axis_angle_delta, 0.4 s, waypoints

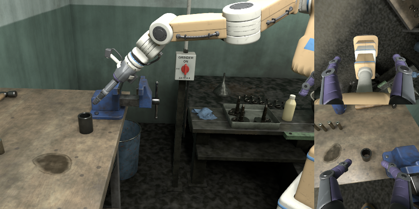R 510 -620 1040, 42 -52 -74, -81 -59 -5, 74, tips 0 -46 146, 0 45 147. L 283 -26 1159, 0 0 -100, 0 -100 0, 126, tips 0 75 146, 0 -74 147. Camera 957 83 1400, -64 -64 -43, -72 70 3

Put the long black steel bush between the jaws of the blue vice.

right position: 1.1 -1.4 -2.2; rotation: -0.37 0.13 0.92 8.4; gripper: 7.4; thumb: 0.0 0.0 0.0; index: 0.0 0.0 0.0
left position: 0.0 0.0 0.0
